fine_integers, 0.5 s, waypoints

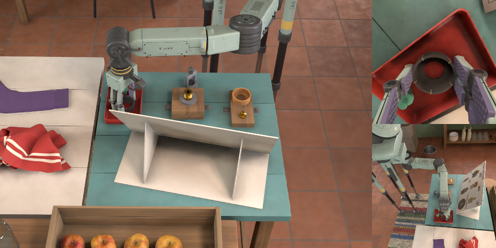R 555 -514 23, 0 0 -100, 74 -68 0, 56. Camera 1653 -476 1225, -63 9 -77, 12 99 1
55458,-51415,2252,28755,12639,52,5604

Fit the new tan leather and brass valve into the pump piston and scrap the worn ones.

55483,-51404,2262,28740,12638,51,7104
